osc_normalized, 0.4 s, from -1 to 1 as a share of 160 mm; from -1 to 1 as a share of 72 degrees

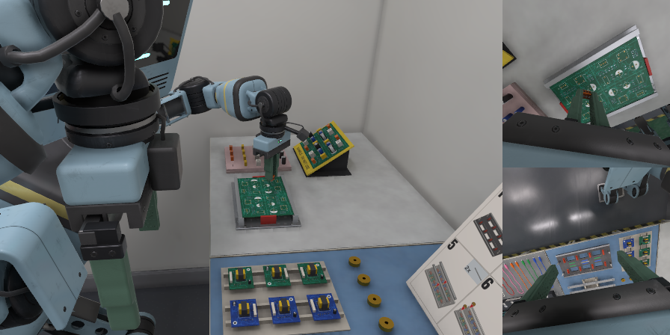R 317 -385 347, 0 0 -100, 0 100 0, 110. L 537 245 78, 1 0 -100, -68 -73 0, 14. Base. Camera 392 -643 570, 9 88 -47, 100 -10 1

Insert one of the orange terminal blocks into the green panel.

[0.000, 0.000, 0.000, 0.000, 0.000, 0.000, -1.00, 0.141, -0.260, -0.039, 0.001, 0.001, 0.440, 0.86, 0.000, 0.000, 0.000]
